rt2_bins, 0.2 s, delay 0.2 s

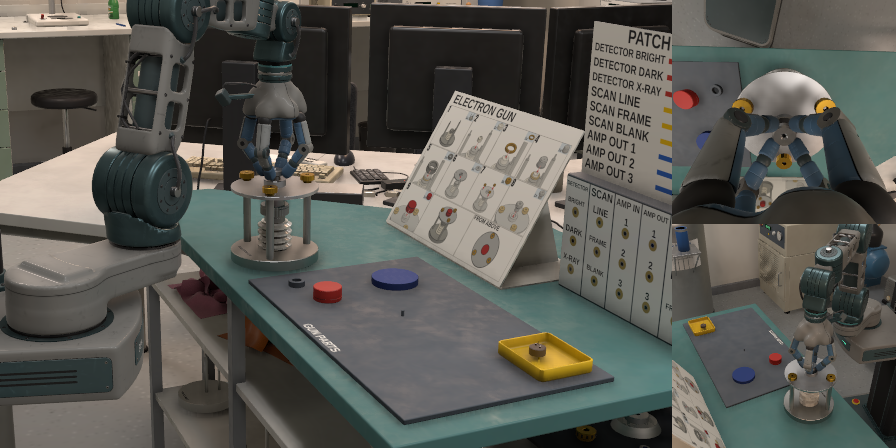R 411 389 169, 0 0 -100, 48 88 0, 25, tips 0 -22 156, 22 0 156, 0 22 156, -22 0 156. Base. Camera 217 -1446 625, 16 94 -29, 99 -16 2

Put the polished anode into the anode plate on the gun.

0 128 128 127 128 128 128 238 128 128 128 128 128 128 128 128 128 128 128 128 128 128 128
